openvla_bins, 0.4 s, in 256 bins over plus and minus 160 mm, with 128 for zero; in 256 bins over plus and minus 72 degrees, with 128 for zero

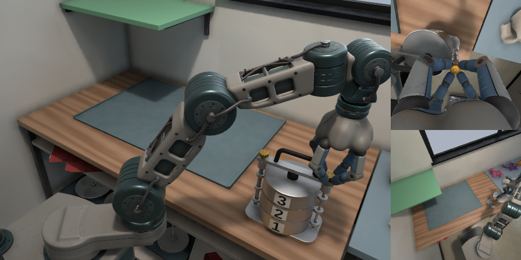R 299 98 728, -2 84 55, 42 50 -76, 21, tips 0 -24 155, 21 0 157, 0 16 155, -18 0 155. Base. Camera 667, 2 -84 -55

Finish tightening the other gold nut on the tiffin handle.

128 125 130 128 128 128 39 128 125 128 131 128 127 128 131 128 124 128 128 128 128 128
